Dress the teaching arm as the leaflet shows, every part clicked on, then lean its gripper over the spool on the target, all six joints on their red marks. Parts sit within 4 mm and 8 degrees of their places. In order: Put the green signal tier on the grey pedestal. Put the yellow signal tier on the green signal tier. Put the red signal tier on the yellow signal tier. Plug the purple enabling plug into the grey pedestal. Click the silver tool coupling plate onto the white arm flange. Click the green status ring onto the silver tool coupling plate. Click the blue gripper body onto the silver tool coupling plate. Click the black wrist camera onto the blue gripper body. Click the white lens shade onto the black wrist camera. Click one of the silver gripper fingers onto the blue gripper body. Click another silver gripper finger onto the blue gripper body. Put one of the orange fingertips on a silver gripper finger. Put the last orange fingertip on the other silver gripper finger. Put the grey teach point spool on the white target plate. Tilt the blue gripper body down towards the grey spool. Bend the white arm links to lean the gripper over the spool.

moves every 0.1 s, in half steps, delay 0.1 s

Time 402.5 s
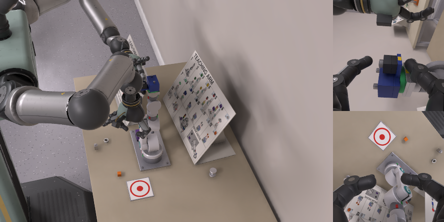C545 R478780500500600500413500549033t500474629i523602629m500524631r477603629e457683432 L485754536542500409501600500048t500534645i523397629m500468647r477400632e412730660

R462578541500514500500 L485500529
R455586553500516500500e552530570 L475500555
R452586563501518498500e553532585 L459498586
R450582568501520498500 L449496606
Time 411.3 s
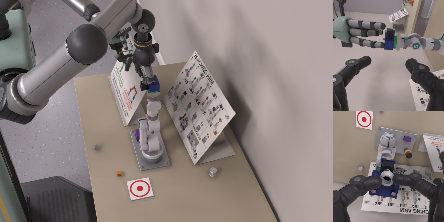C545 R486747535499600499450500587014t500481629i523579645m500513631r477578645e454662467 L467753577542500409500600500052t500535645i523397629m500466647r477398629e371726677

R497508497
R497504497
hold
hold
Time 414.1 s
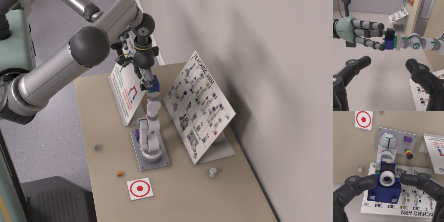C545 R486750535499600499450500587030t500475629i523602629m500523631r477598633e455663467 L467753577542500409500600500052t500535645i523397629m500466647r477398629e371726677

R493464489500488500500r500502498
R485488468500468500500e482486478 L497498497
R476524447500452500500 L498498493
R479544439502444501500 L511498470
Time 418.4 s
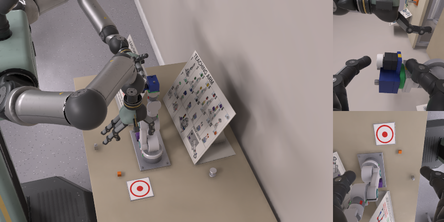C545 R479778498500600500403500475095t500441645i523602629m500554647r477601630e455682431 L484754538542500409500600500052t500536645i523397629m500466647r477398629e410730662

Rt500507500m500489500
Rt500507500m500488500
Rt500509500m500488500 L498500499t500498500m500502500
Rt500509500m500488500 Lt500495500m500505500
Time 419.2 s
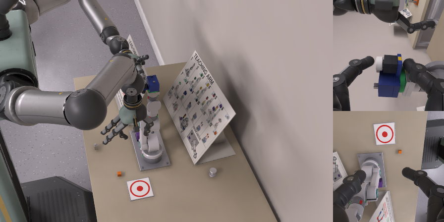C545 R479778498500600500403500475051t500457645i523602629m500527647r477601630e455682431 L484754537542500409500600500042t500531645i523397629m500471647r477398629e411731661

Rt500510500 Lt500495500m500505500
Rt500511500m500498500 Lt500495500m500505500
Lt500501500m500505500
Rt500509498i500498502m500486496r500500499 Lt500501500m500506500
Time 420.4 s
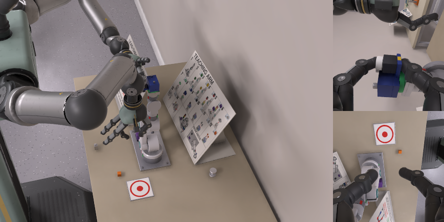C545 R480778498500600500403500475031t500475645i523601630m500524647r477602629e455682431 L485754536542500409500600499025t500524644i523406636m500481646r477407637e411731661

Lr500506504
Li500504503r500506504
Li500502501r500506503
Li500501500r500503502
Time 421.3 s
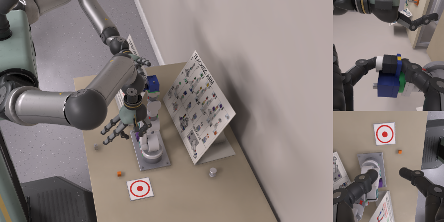C545 R480778498500600500403500475031t500475645i523601630m500524647r477602629e455682431 L484754536542499409500600499025t500524644i523415643m500481646r477418644e411731661

Lr500503501
hold
hold
Lr500501500
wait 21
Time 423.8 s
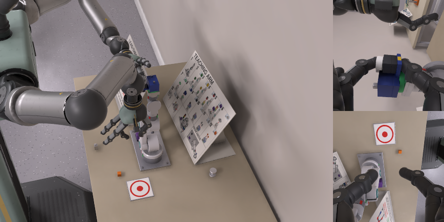C545 R480778498500600500403500475031t500475645i523601630m500524647r477602629e455682431 L484754537542499409500600499025t500524644i523412640m500481646r477422645e411731661

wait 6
R482518518 Lt500475490m500535481
R464538535 Lt500494498m500509497
R451554550 Lt500501500m500499500
R442564560e555534561
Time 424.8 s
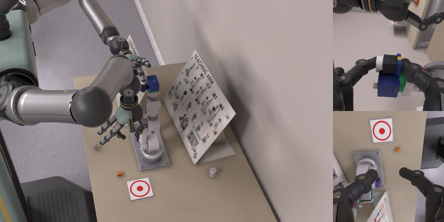C545 R475784503500600500403500475031t500475645i523601630m500524647r477602629e458683434 L484754537542499409500600499027t500525644i523411640m500481646r477422645e411731661

R437570562e558544576 Lm500499500
R437570562e552538589 L495498503t500499500m500499500
R437570564e547534600 L487498523t500502500m500496500e484490512
R434568566 L477500549502500501500t500507500i500494496m500489500r500490495
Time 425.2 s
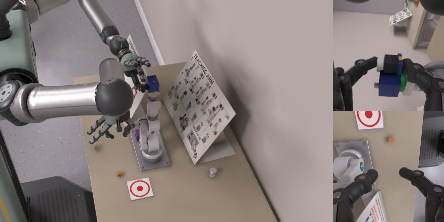C545 R462800517500600500403500475031t500475645i523601630m500524647r477602629e470690451 L484754537542500409500600500032t500528645i523411640m500479646r477422645e411730661

R436566566 L474506586512502502500t500509500m500488500r500486492
R436566566 L478512613522504503500t500507500i500489492m500492500r500483490
R437566564500500500500 L492514623532506504500t500502500m500497500r500485490e420442536
R437568564e506560617 L505518627543506505500t500498500i500491492m500502500r500488491e437438523
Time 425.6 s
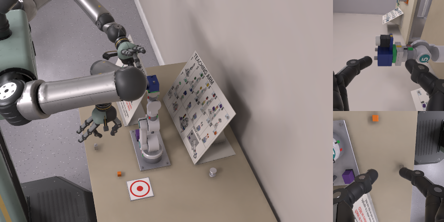C545 R448815532500600500403500475031t500475645i523601630m500524647r477602629e478700475 L479756557541510409499599511050t500535645i523405636m500467646r477407637e397725669

R440568561e497562612 L513520623549506504500t500494500m500505500e455442511
R443570558e491566600 L515522622551508503500t500491500e474440503
R453568544 L515524624556508500500t500495500m500505500e484440497
R470556531 L517520624557508497500t500495500m500505500e497438489
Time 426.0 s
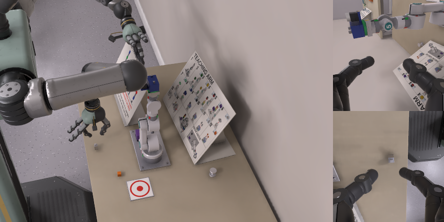C545 R435831545500600499403499475031t500475645i523601630m500524647r477602629e478714500 L482761585536542416500590544041t500530645i523402633m500471646r477398630e385712673

R483544514 L515520622561508493500t500499500m500501500
R493530502 L514520619561508491500t500492498i500497497m500512497r500502502e511454485
R499514498 L514520619560506489500t500499500i500496496m500501500r500499500e510470488
L514524619556506488500t500496499m500506499r500500501e509480492
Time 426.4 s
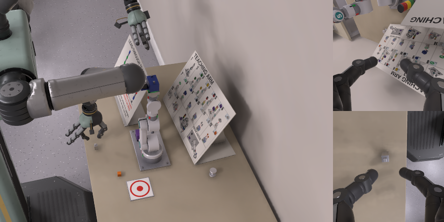C545 R432840548500600500403500475031t500475645i523601630m500524647r477602629e476724508 L486767612535571439508563577029t500525644i523402633m500479645r477398630e384701671

L513524623557506486500t500488497i500498498m500516495r500504504e505494497
L510524624555508483500t500500501i500493494m500498501r500500499
L509526622549506484500r500499499e494512505
L509524620543504484500t500506502i500494495e491520508
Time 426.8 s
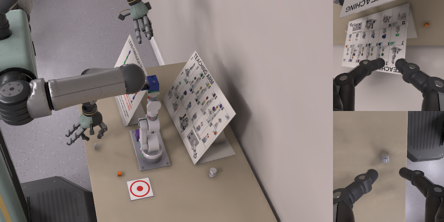C545 R432840549500600500403500475031t500475645i523601630m500524647r477602629e476724508 L489773640543584467519527594018t500520644i523401632m500484644r477400631e383699671

L506522602534504485500i500499498e489516507
L506516583527504487500e492516506
L504510556517502493500e496518505
L502506536510500495500e499516504
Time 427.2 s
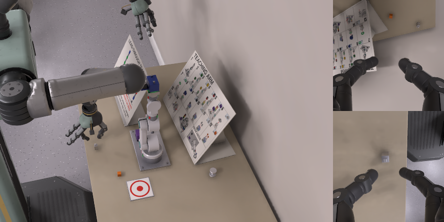C545 R432840549500600500403500475031t500475645i523601630m500524647r477602629e476724508 L490778661550585485523504597030t500525645i523398629m500477646r477398629e380703673

L499500516i500500501e499508502
Li500499500
L499496498502500501500
hold
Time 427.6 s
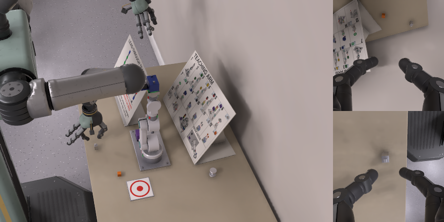C545 R432840549500600500403500475031t500475645i523601630m500524647r477602629e476724507 L491778665552585487523500597030t500525645i523397628m500477646r477398629e379706673

hold
hold
L499498496i500498498
R501500496
hold
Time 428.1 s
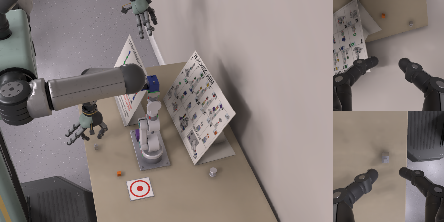C545 R432840549500600500403500475031t500475645i523601630m500524647r477602629e476724507 L491778665551585488523500597030t500525645i523399631m500477646r477398629e379705673

hold
R498498499
hold
R499508498
R502524494500496500500
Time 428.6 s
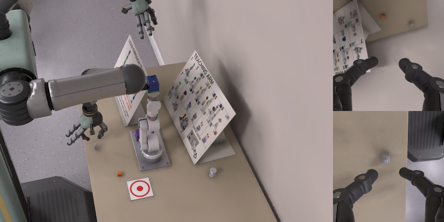C545 R433840548500600500403500475031t500475645i523601630m500524647r477602629e476724507 L491778665551585488523500597030t500525645i523399631m500477646r477398629e379705673

R504534493500494500500
R504536493500494500500
R504532495
R501528496502498499500
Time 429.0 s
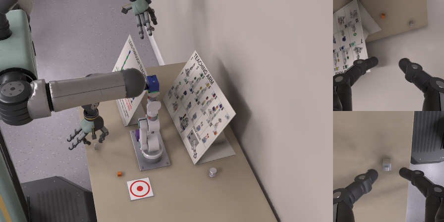C545 R434847548500600500404500472031t500475645i523601630m500524647r477602629e476729507 L491778665551585488523500597030t500525645i523399631m500477646r477398629e379705673

R499520498t500504500m500496500
R499510498500500500500t500507498i500500499m500489497r500499501
R499504498t500501500i500501499m500498500r500501500
Rt500503499m500496499
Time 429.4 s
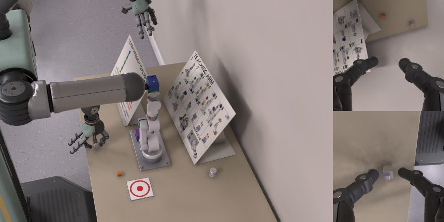C545 R434851547500600500404500471025t500477645i523601631m500520646r477602629e475732507 L491778665551585488523500597030t500525645i523399631m500477646r477398629e379705673

Rt500500501m500502501
Ri500503497m500500501
Rt500503501m500497501
Rt500505500m500496500
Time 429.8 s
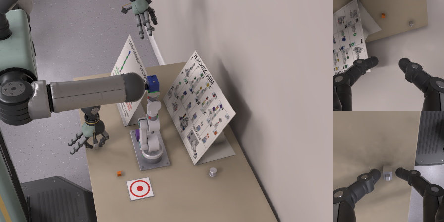C545 R434852547500600500404500471022t500479645i523600632m500519647r477602630e475733507 L491778665551585488523500597030t500525645i523399631m500477646r477398629e379705673

Rt500505500m500494500
Rt500506500m500494500
Rt500505500m500495500
Rt500501499m500498499
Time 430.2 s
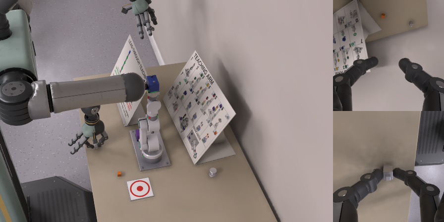C545 R434852547500600500404500471011t500484645i523599632m500513647r477602630e475733507 L491778665551585488523500597030t500525645i523399631m500477646r477398629e379705673

Rt500514494i500502498m500478489r500499501
Rt500526485i500499501m500461474r500496503
Rt500535477i500496503m500452460r500493505
Rt500534478i500494505m500453461r500493505
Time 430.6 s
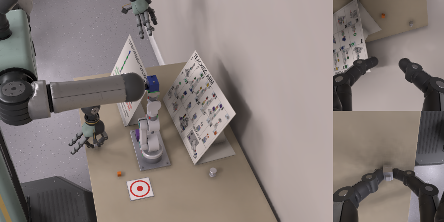C545 R434852547500600500404500471007t500486644i523598633m500511646r477599632e475733507 L491778665551585488523500597030t500525645i523399631m500477646r477398629e379705673

Ri500494505r500494505
Ri500493505r500493504
Rt500532480i500496503r500493504
Ri500498501r500493504
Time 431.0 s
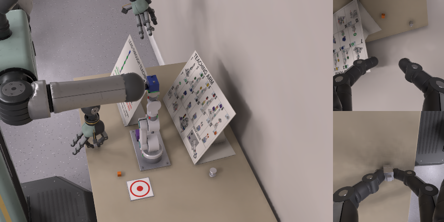C545 R434852547500600500404500471006t500487643i523589640m500511646r477590639e475733507 L491778665551585488523500597030t500525645i523399631m500477646r477398629e379705673

R498496499r500493504
R501476498r500493504
R503448497i500497502r500493504e506456494
R511414491i500495503r500494503e509428484
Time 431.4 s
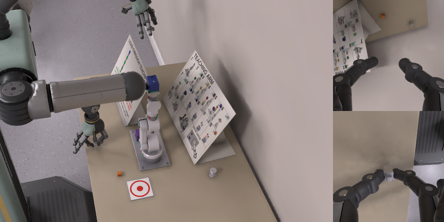C545 R434848547500600500404500471006t500487643i523589640m500511646r477582643e476731507 L491778665551585488523500597030t500525645i523399631m500477646r477398629e379705673

R517388484e511406464
R522380482500498500500i500498501e506402454
R523380478e500402446
R527378479499500498500i500499500e493400441
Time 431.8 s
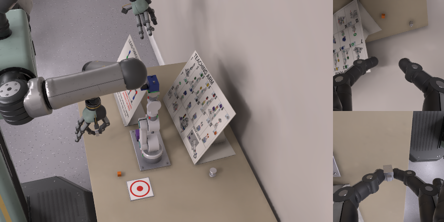C545 R438824544500600500405501470006t500487643i523584643m500511646r477578645e477712500 L491779665551585488523500597030t500525645i523399631m500477646r477398629e379705673

R529378482e486404435
R532378483i500498501e480412427
R536378484i500497502e475418423
R540382485e470426428
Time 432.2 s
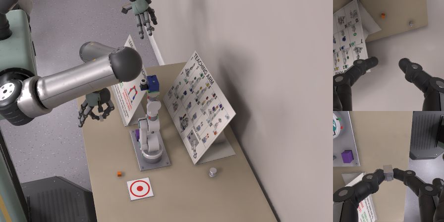C545 R445798541502600500405502470006t500487643i523583643m500511646r477577645e474691485 L491778665551585488523500597030t500525645i523399631m500477646r477398629e379705673

R546384487500498500500
R551386490i500500499m500452460
R555386492499500498500
R560390495e455442470
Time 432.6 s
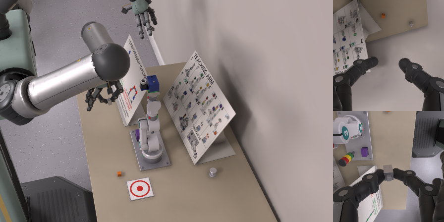C545 R456772538502600501405502470006t500487643i523580644m500511646r477577645e467677470 L491778665551585488523500597030t500525645i523399631m500477646r477398629e379705673

R565396499i500497501e446436484
R571398501e444438498
R577400502e446442513
R584406505e458454529 L499496496
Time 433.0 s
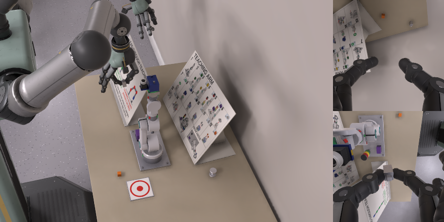C545 R471749538502600500405502470006t500487643i523578645m500511646r477577645e456664464 L491778665551585488523500597030t500525645i523399631m500477646r477398629e379705673

R588418506501500498500e472468544
R584440507 L499498498
R567466506
R541496504
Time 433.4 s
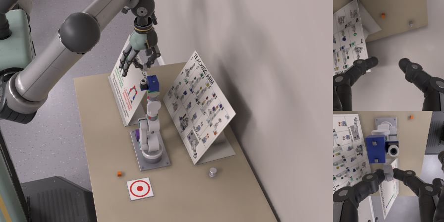C545 R489734540503600500405503470006t500487643i523578645m500511646r477577645e449656472 L491778665551585488523500597030t500525645i523399631m500477646r477398629e379705673

R516514501
R503514497
hold
hold
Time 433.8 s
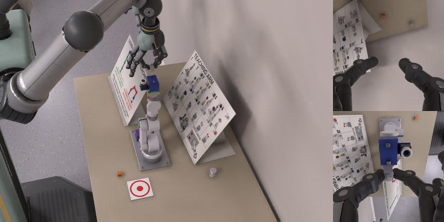C545 R494736541503600500405503470006t500487643i523578645m500511646r477577645e450657475 L491778664551585488523500597030t500525645i523399631m500477646r477398629e379705673

hold
R496514499502498499500
R496526499502496499500
R497526495
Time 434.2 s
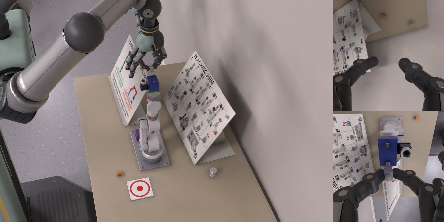C545 R493738541504600501405504469006t500487643i523578645m500511646r477577645e451658474 L491778665551585488523500597030t500525645i523399631m500477646r477398629e379705673

R497520495
R499516498
R498512499
hold
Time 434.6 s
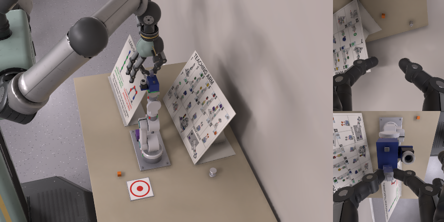C545 R493743541504600501405504468006t500487643i523578645m500511646r477577645e453660473 L491778664551585488523500597030t500525645i523399631m500477646r477398629e379705673

hold
hold
R497504495
R497510497
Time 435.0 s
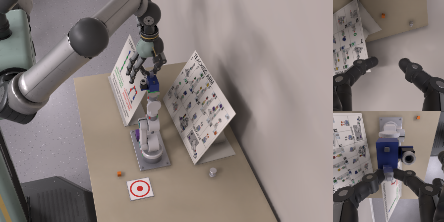C545 R493743541504600501405504468006t500487643i523578645m500511646r477577645e454660473 L491778665551585488523500597030t500525645i523399631m500477646r477398629e379705673

R499514498
R499518496
R497518495
Rt500532480m500453462
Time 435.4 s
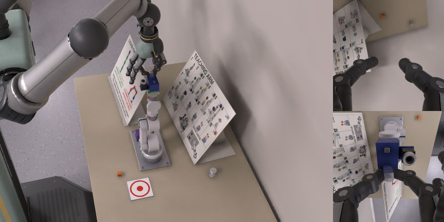C545 R493744541504600502405505468006t500487643i523578645m500511646r477577645e454661472 L491778664551585488523500597030t500525645i523399631m500477646r477398629e379705673

hold
hold
R499512496
R499506496
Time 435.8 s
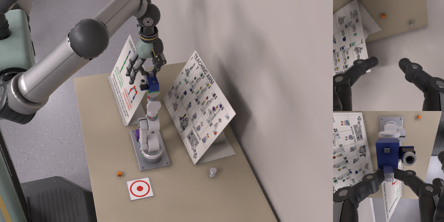C545 R493744541504600502405505468006t500487643i523578645m500511646r477577645e454661472 L491778664551585488523500597030t500525645i523399631m500477646r477398629e380705673

R499500496
R499496498
R499496498
hold
